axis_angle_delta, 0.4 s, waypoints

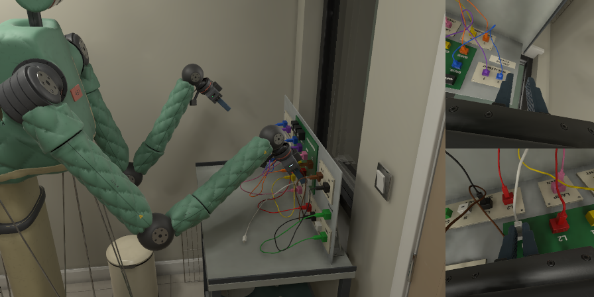R 912 -88 187, 55 1 -83, -1 100 0, 10. L 682 302 336, 65 14 -74, -21 98 0, 24. Base. Camera 501 -1434 983, 8 90 -44, 99 -10 -2

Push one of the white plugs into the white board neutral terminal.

right position: -0.2 0.0 0.1; rotation: 0.00 1.00 0.00 0.6; gripper: 2.9
left position: -0.1 0.0 0.0
base: 0.0 0.0 0.0
